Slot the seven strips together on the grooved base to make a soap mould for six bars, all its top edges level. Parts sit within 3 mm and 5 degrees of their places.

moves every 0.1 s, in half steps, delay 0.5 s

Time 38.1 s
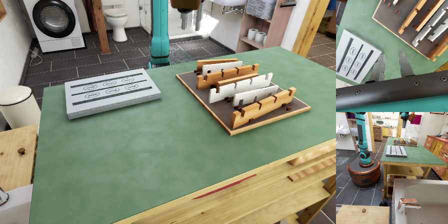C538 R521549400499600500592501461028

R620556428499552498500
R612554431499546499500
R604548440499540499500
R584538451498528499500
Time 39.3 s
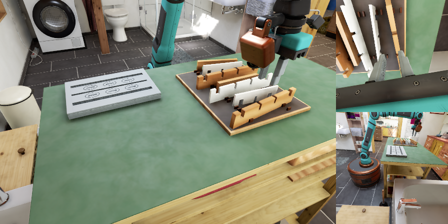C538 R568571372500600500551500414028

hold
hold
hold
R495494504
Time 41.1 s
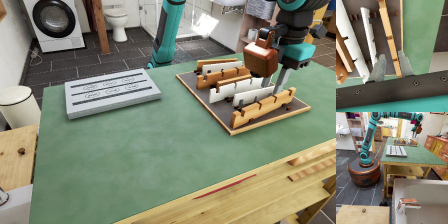C538 R569578370500600500551500414028

hold
R499498502500500500472
hold
hold
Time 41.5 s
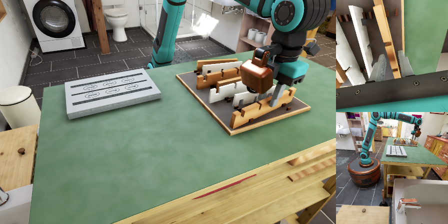C538 R569587370500600500550500414028

hold
hold
hold
R499484502
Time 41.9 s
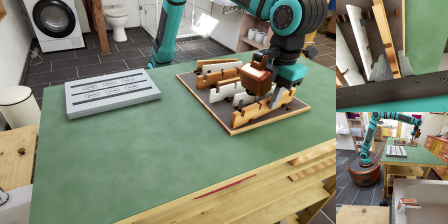C538 R569588370500600500550500414024

R497470501
R492444502
R481420505
R454402510
R424404516
R390418522
R368436526506500501500
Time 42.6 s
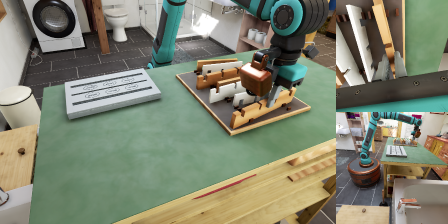C538 R569587370500600500551500414012

R355456529505502503500
R350468530505504503500
R348478530
R347484530504504502500
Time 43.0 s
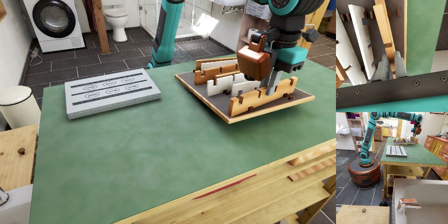C538 R563574371501600498549498413013

R345488531504504502500
R344490531503504504500
R342492531504500504500
R344492529505500504500
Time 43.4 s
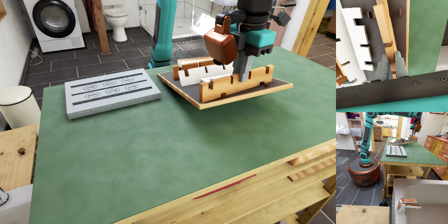C538 R542569374501600498548498412014

R345492529505500504500
R345492530
R345496531505500504500
R347496532
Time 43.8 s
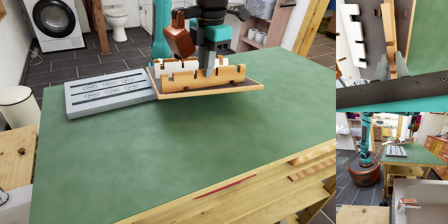C538 R519568378502600498543497410017

R348502530503502503500
R351508529503504503500
R359516527
R376524524503504503500
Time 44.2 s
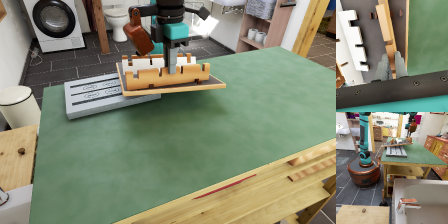C538 R496568382501600499541498409013

R407532519
R440536513
R468530508
R487524505
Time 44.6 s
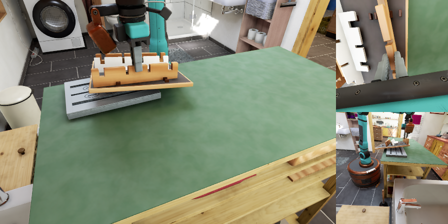C538 R473569387501600499540499408013

R497514503
hold
hold
hold
